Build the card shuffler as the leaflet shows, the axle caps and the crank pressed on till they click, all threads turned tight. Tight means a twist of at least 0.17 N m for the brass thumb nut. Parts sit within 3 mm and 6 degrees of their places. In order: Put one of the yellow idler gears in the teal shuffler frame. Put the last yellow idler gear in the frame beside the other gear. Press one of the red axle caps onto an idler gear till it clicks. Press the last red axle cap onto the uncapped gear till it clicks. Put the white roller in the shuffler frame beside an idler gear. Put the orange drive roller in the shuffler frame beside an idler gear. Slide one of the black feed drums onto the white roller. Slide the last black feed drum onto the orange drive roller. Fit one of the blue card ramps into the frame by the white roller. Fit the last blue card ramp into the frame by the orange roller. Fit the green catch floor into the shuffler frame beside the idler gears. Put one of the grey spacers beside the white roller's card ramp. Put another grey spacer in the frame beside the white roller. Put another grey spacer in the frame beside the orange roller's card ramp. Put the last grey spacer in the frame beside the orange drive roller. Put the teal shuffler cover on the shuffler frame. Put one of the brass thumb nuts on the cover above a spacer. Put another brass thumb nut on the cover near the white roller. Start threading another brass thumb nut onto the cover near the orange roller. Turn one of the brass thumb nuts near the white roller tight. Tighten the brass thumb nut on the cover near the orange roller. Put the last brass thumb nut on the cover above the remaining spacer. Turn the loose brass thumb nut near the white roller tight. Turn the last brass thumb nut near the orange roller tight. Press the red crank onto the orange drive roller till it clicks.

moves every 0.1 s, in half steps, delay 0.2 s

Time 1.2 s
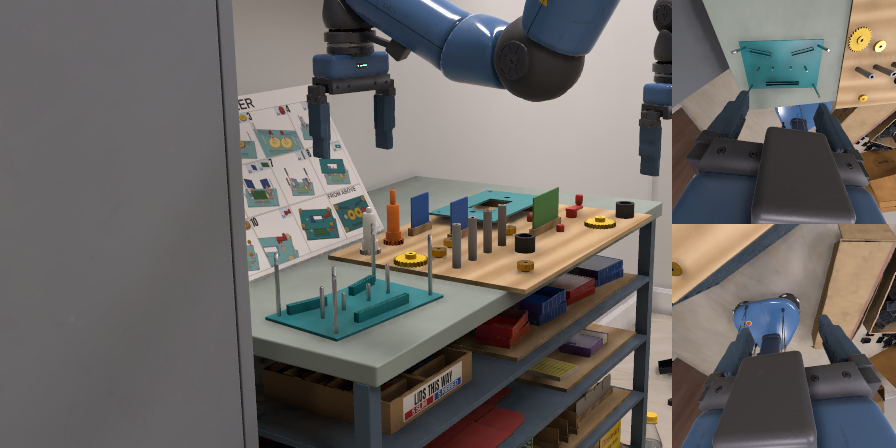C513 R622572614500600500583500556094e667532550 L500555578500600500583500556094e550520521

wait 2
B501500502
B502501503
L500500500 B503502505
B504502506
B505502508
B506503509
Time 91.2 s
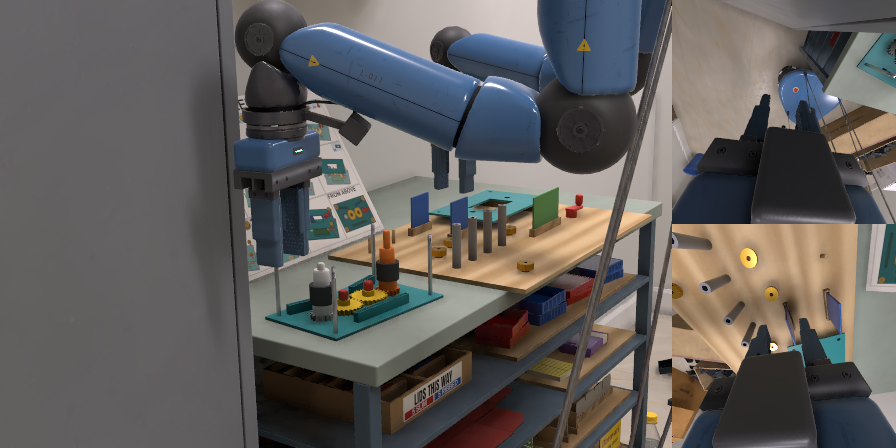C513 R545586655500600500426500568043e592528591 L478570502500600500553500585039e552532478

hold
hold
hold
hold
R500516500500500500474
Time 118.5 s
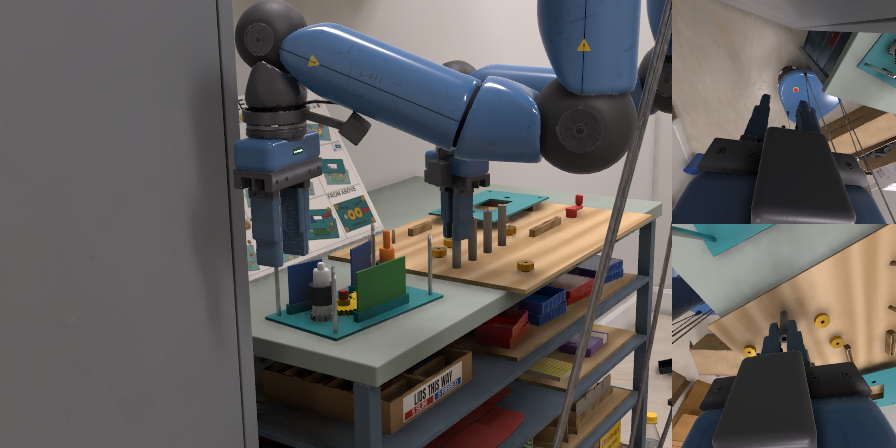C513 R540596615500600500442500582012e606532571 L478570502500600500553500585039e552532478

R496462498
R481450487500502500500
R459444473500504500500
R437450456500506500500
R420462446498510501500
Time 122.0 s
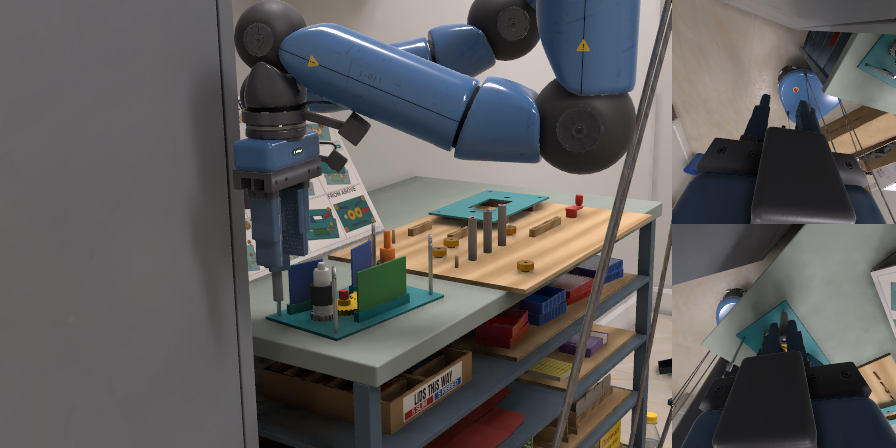C513 R472594569500600500465500594012e549512570 L478570502500600500553500585039e552532478

R500504500
hold
hold
R500500500500500500516
hold
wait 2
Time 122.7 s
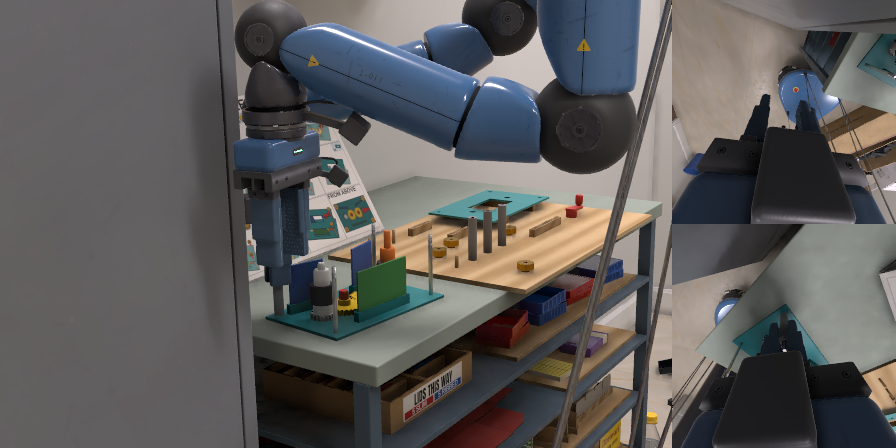C513 R472597569499600500465500594012e548511570 L478570502500600500553500585039e552532478

hold
hold
R500484500
R500456500
R508432504
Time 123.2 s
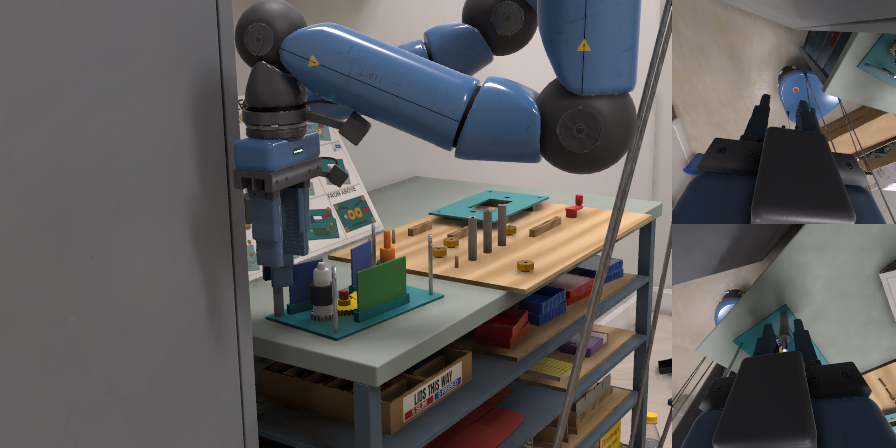C513 R472595569499600500465500594028e549511570 L478570502500600500553500585039e552532478

R519416513
R541430530500496500500
R566466549500492500500
R584496563500492497500
R589506567500492497500
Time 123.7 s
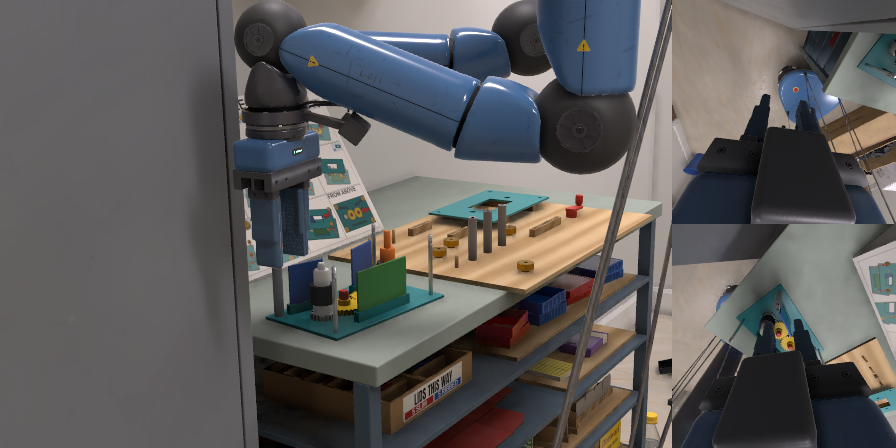C513 R481579575498600500462500593028e562520572 L478570502500600500553500585039e551532478

R589510567500492500500
R588510565500490500500
R588510565500490497500
R588510565500492497500
R588510565502492499500
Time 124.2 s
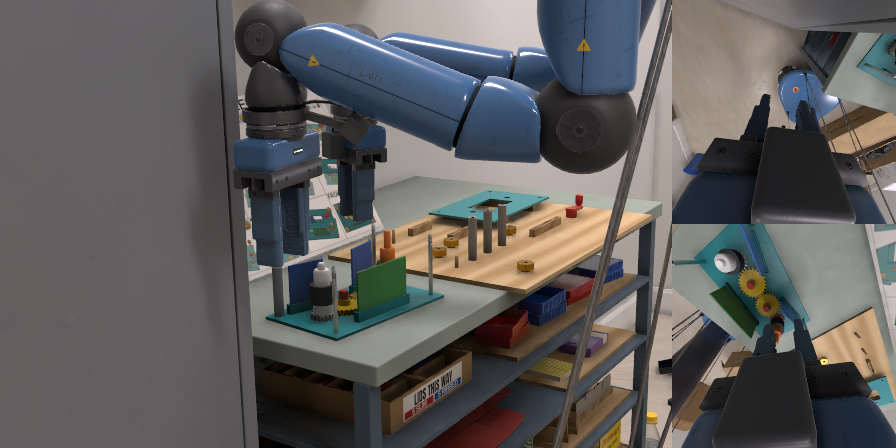C513 R506581593499600499455500589028e584529576 L478570502500600500553500585039e551532478

R588510565502492499500
R588510565502490499500
R586508566502490499500
R585510565502492499500
R584512563502492499500
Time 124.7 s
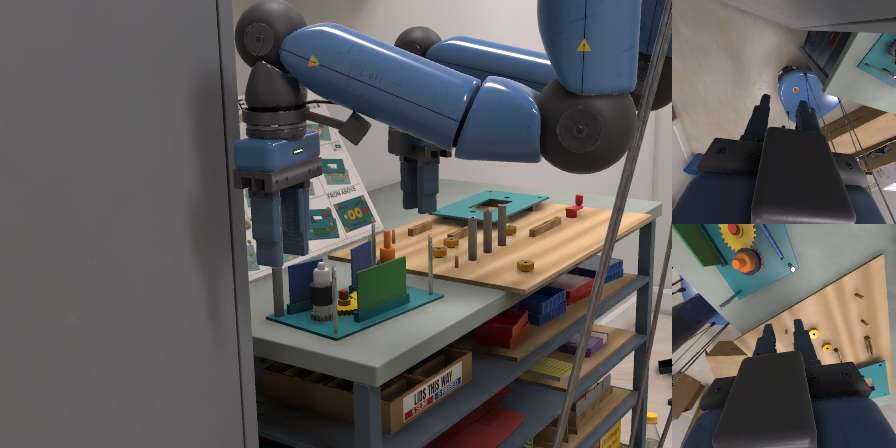C513 R530583611499600499447500585028e600532574 L478570502500600500553500585039e551532478

R574516556502492499500
R556518541
R536516526502498499500
hold
R502502503
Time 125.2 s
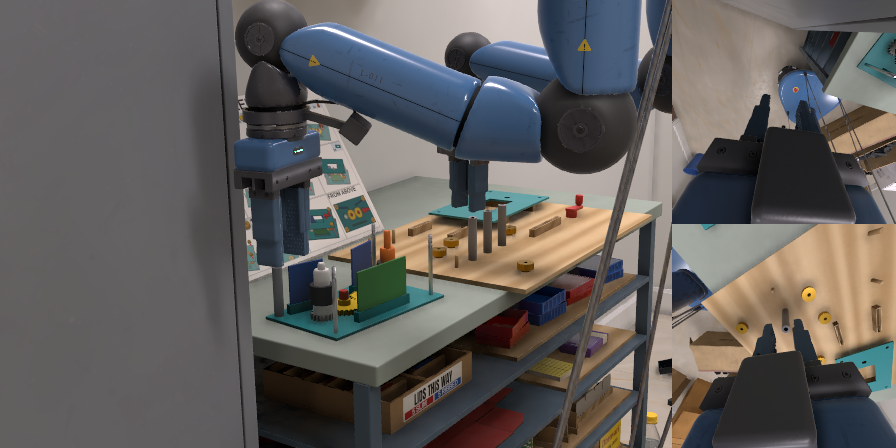C513 R547587624499600499443500582028e607532570 L478570502500600500553500585039e552532478

hold
hold
R498518501
R501536502
R501538502
R500532500
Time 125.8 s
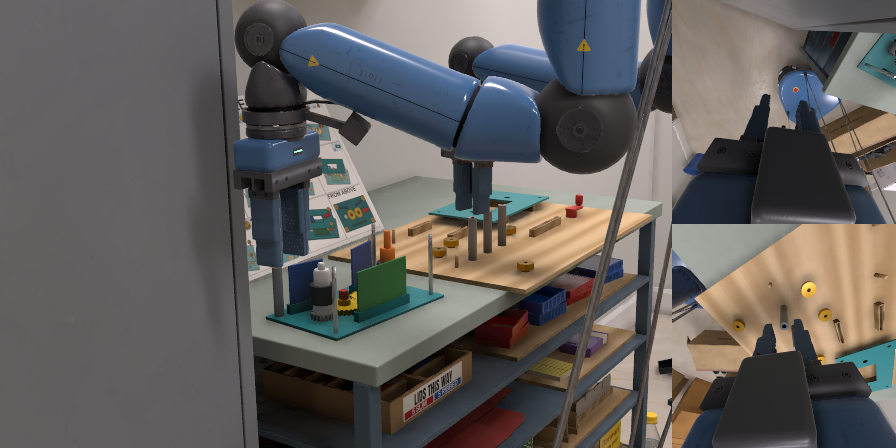C513 R548590625500600500442500582028e607532570 L478570502500600500553500585039e551532478

R500518500
hold
hold
R500500500500500500481
hold
hold
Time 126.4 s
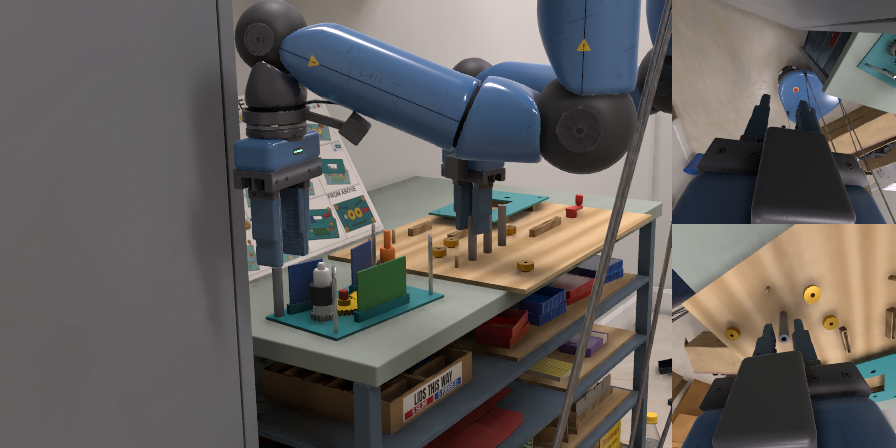C513 R548596625500600500443500582028e606532571 L478570502500600500553500585039e552532478

hold
hold
hold
R500496500
R500482500
R498464497
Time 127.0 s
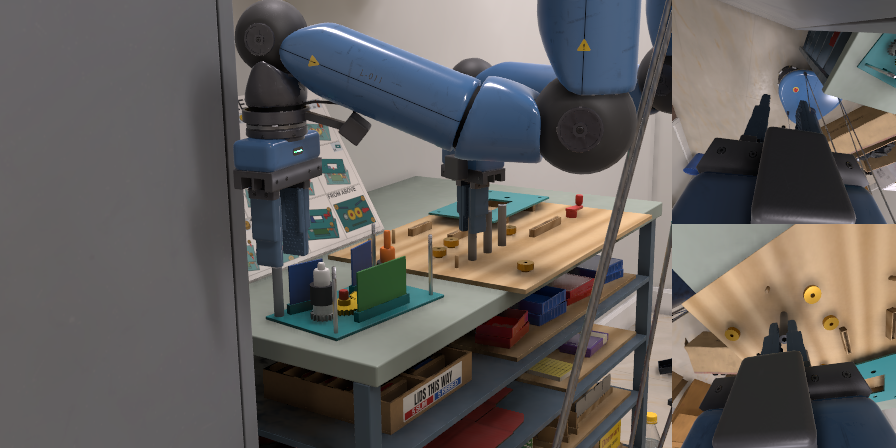C513 R548596625500600500443500582012e606532571 L478570502500600500553500585039e552532478

R487452482500498500500
R475446464
R457456442500496500500
R444470425499494498500
R438478416499494498500
